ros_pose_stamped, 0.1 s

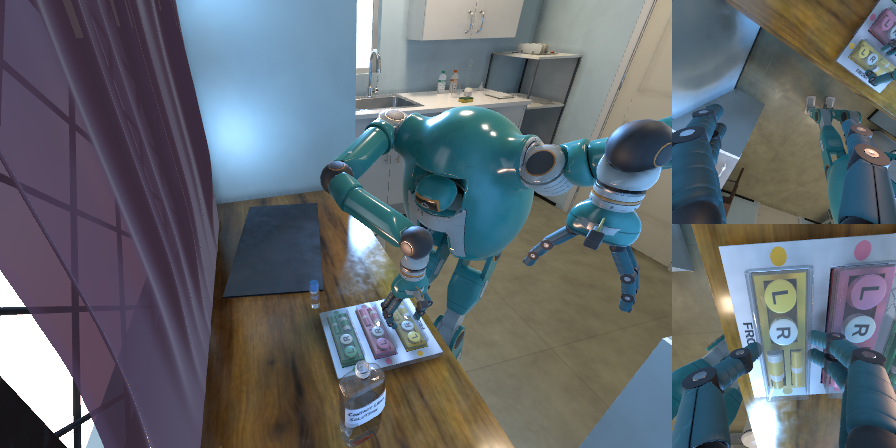R 419 121 44, 1 0 -100, 88 -48 1, 49, tips 0 -33 144, 12 33 146, -12 34 146. L 339 397 304, 0 0 -100, 0 -100 0, 126, tips 0 75 145, 12 -74 147, -12 -74 147. Base. Camera 935 433 689, -57 -63 -53, -73 68 -2
right_pose: {position: {x: 0.4189, y: 0.1208, z: 0.0437}, orientation: {x: 0.860, y: 0.510, z: 0.004, w: 0.004}}
right_gripper: {position: 0.0491}
right_thumb: {thumb_x: 0.0000, thumb_y: -0.0327, thumb_z: 0.1443}
right_index: {index_x: 0.0115, index_y: 0.0334, index_z: 0.1460}
right_middle: {middle_x: -0.0115, middle_y: 0.0336, middle_z: 0.1461}
left_pose: {position: {x: 0.3394, y: 0.3972, z: 0.3036}, orientation: {x: -1.000, y: 0.000, z: -0.001, w: 0.000}}
left_gripper: {position: 0.1261}
left_thumb: {thumb_x: 0.0000, thumb_y: 0.0751, thumb_z: 0.1454}
left_index: {index_x: 0.0115, index_y: -0.0741, index_z: 0.1465}
left_middle: {middle_x: -0.0115, middle_y: -0.0741, middle_z: 0.1465}
base: {forward: 0.0000, left: 0.0000, turn_left: 0.000}

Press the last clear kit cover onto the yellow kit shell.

right_pose: {position: {x: 0.4197, y: 0.1207, z: 0.0246}, orientation: {x: 0.860, y: 0.510, z: 0.001, w: 0.004}}
right_gripper: {position: 0.0344}
right_thumb: {thumb_x: 0.0000, thumb_y: 0.0013, thumb_z: 0.1318}
right_index: {index_x: 0.0115, index_y: 0.0051, index_z: 0.1382}
right_middle: {middle_x: -0.0115, middle_y: 0.0054, middle_z: 0.1382}
left_pose: {position: {x: 0.3405, y: 0.3977, z: 0.3029}, orientation: {x: -1.000, y: 0.000, z: 0.000, w: 0.000}}
base: {forward: 0.0000, left: 0.0001, turn_left: 0.000}
